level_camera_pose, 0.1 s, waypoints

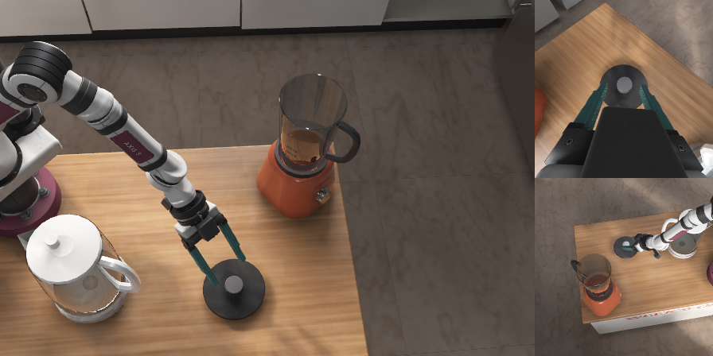R -24 1071 356, 44 77 -46, -72 0 -69, 60. Camera 1162, 5 89 46, 100 -5 0
R494768339544577454428500431060

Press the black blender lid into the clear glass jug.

R494770338544577453427500431060
